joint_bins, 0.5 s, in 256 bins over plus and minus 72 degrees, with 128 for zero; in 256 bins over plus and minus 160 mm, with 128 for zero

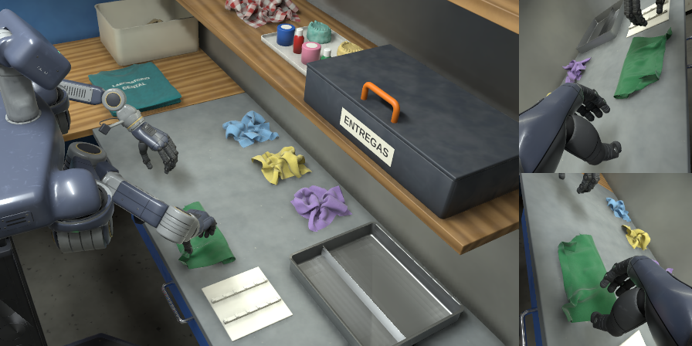R joints -75 75 112 130 -22 -99 -108, 355 -71 87, 9 10 -99, 64 76 14, 40, tips 15 19 124, 21 74 125, 4 74 125, -12 75 122, -27 77 109. L joints 97 86 -107 119 107 -39 -42, 366 249 103, 9 -11 -99, -63 76 -14, 48, tips 15 -15 124, 21 -78 125, 4 -79 125, -13 -79 121, -28 -80 109. Torso joints 551. Base. Camera 13 -1054 1126, 37 69 -62, 89 -45 4

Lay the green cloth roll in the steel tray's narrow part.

118 135 128 126 125 149 142 198 128 114 128 128 143 128 128 142 128 128 143 128 128 140 128 128 131 127 129 124 132 137 127 128 128 128 128 128 128 128 128 128 128 128 128 128 128 128 128 128 128 128
